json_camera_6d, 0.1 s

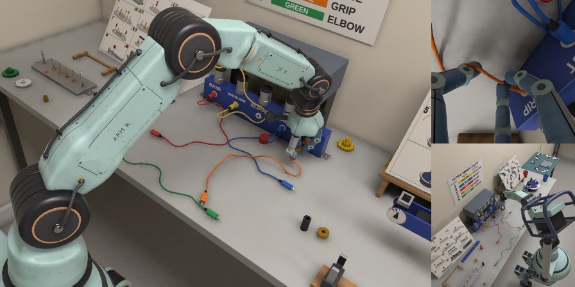R 237 7 1099, 9 62 78, 61 -65 45, 24, tips 0 -39 147, 9 6 149, -10 5 150. Base. Camera 729, 8 -77 -64
{"arm": {"position": [0.237, 0.007, 1.099], "rotation": [-0.784, -0.443, 0.435, 0.615, -0.651, 0.446], "gripper": 0.024, "thumb": [0.000, -0.039, 0.147], "index": [0.009, 0.006, 0.149], "middle": [-0.010, 0.005, 0.150]}, "base": [0.000, 0.000, 0.000]}

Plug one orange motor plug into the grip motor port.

{"arm": {"position": [0.237, 0.007, 1.100], "rotation": [-0.784, -0.443, 0.435, 0.615, -0.650, 0.446], "gripper": 0.009, "thumb": [0.000, -0.039, 0.147], "index": [0.006, 0.003, 0.145], "middle": [-0.001, 0.005, 0.147]}, "base": [0.000, 0.000, 0.000]}
